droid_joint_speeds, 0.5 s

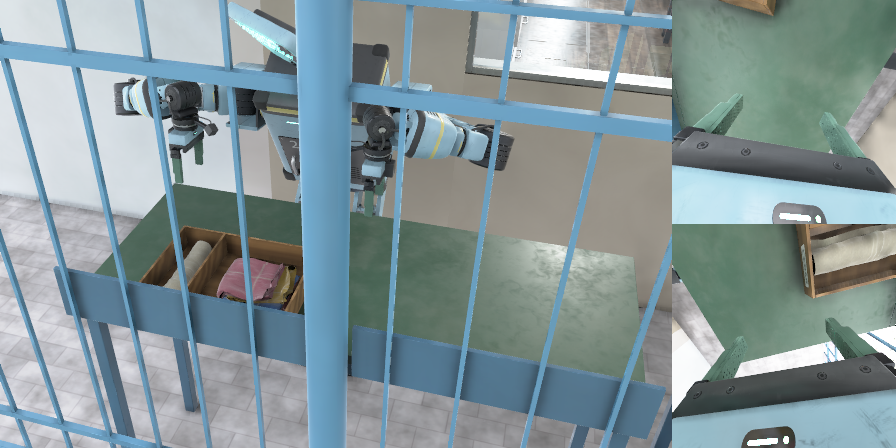R joints 131 58 -73 119 103 -107 -27, 433 -271 198, 9 0 -100, 100 1 9, 110. L joints 133 53 -76 118 103 -105 -23, 441 239 196, 9 0 -100, -100 0 -9, 108. Torso joints 359. Base. Camera 1897 557 1170, -79 -23 -58, -28 96 0

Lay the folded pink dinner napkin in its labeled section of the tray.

done
